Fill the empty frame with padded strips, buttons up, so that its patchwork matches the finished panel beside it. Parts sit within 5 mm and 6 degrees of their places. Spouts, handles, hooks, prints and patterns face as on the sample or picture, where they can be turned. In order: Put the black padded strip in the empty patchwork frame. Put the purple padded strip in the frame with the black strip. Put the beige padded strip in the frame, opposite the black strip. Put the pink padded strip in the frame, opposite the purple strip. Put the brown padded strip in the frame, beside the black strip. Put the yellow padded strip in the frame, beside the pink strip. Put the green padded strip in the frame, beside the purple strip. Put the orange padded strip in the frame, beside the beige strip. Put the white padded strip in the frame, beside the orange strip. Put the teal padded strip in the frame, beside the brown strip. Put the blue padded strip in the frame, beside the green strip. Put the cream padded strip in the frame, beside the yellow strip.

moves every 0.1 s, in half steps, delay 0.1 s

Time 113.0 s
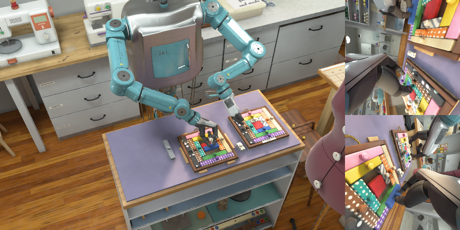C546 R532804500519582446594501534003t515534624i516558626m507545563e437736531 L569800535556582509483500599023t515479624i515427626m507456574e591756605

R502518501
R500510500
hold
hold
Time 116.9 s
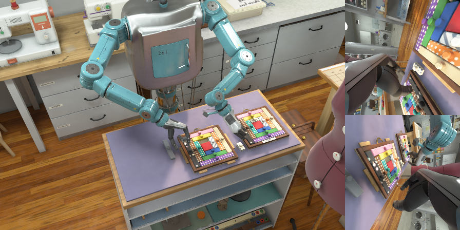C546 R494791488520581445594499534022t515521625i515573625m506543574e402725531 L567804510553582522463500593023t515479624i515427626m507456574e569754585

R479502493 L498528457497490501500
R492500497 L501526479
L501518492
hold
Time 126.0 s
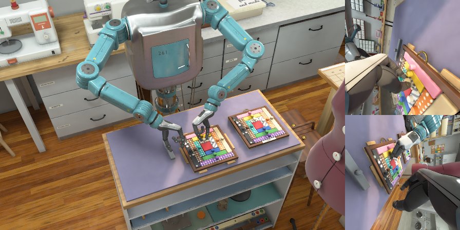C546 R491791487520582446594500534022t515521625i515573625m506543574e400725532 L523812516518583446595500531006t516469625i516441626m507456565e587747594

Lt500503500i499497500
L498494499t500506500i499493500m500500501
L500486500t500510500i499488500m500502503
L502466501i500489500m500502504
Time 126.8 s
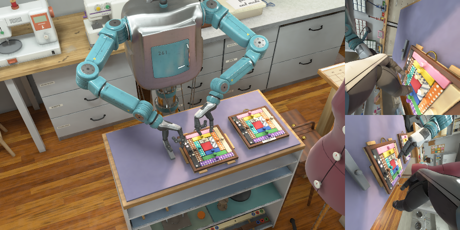C546 R491791487520581446594499534022t515521625i515573625m506543574e400725532 L529797518518582446595500531022t515479625i515427626m506457573e594738597

L589458542e560444564
L597480545e555456572
L597494545e547462576
L590498540m500500501
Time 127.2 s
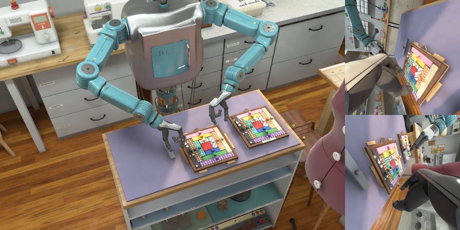C546 R491791487520581446594500534022t515521625i515573625m506543574e400725532 L551791528518582446595500531023t515479625i515427626m506457574e606728612

L577500535
L551502524
L526500511
L509500503
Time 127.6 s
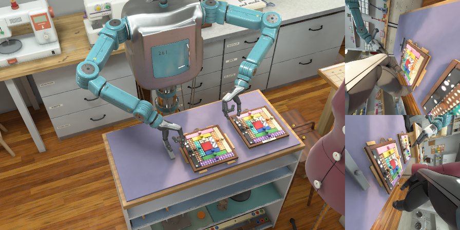C546 R491791487520582446594500534022t515521625i515573625m506543574e400725532 L560791533517582446595500531022t515479625i515427626m506457574e609725621

hold
hold
hold
hold
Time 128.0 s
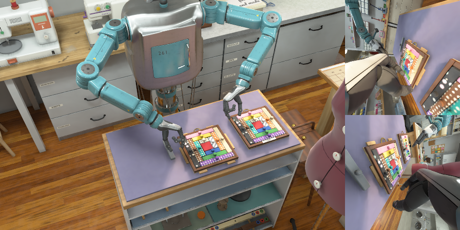C546 R491791487520582446594500534022t515521625i515573625m506543574e400725532 L560791533518582446595500531022t515479625i515427626m506457574e610725621

hold
hold
hold
hold
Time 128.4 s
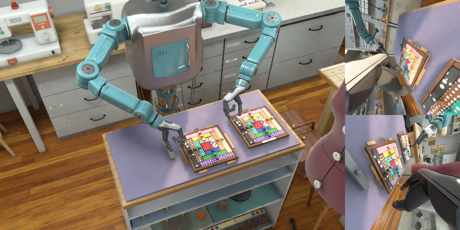C546 R491791487520581446594500534022t515521625i515573625m506543574e400725532 L560791533518583446595500531022t515479625i515427626m506457574e610725621

done
